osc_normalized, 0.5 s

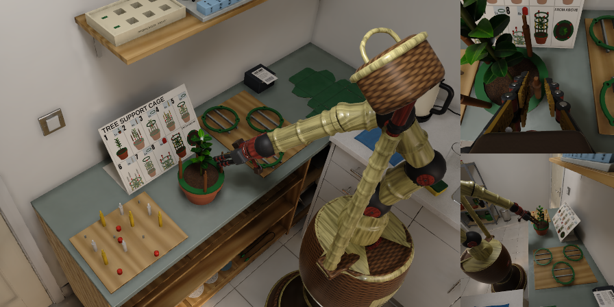R 494 313 200, 62 19 -76, 30 -95 0, 25. Camera -411 935 1463, 54 -39 -75, -53 -85 6

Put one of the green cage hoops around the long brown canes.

[-0.220, -0.067, 0.106, 0.000, 0.000, 0.000, 0.62]
